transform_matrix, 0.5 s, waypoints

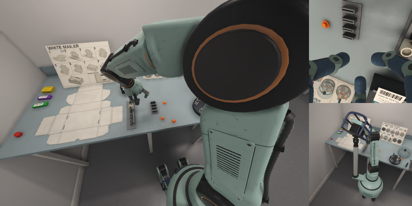R 439 149 1028, 21 -32 -93, 50 85 -18, 35, tips 0 -26 147, 22 13 147, -23 13 146. Base. Head -17 53. Camera 45 188 1477, 57 -18 -80, -29 -96 0
matrix: -0.841 0.500 0.207 0.439 0.426 0.847 -0.318 0.149 -0.334 -0.180 -0.925 1.028; gripper: 0.035; thumb: 0.000 -0.026 0.147; index: 0.022 0.013 0.147; middle: -0.023 0.013 0.146
base: 0.000 0.000 0.000
head: -0.297 0.926

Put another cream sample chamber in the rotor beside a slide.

matrix: -0.926 0.228 0.300 0.452 0.159 0.958 -0.239 0.216 -0.342 -0.174 -0.923 0.990; gripper: 0.036; thumb: 0.000 -0.025 0.147; index: 0.022 0.013 0.146
